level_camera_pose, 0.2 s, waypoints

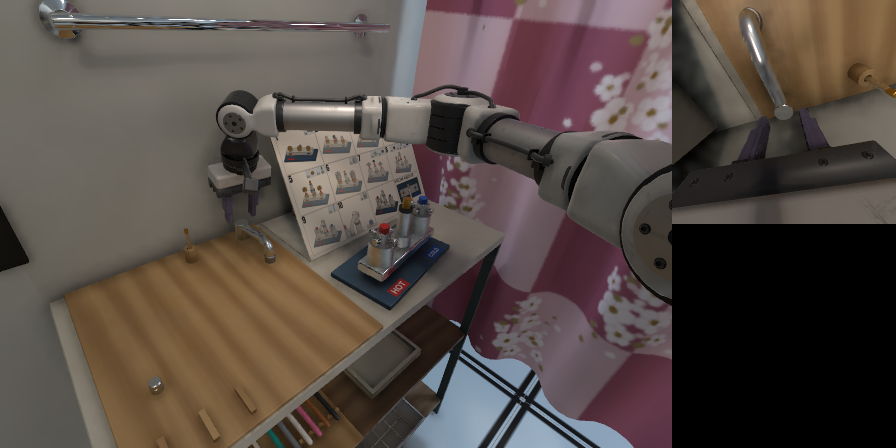R -186 378 636, -13 98 17, -79 0 -61, 42. Base. Camera 451, 3 53 85, 100 -5 0
R454595409487598517421500439042 B500500500

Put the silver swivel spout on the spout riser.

R454596409488598517422501438042
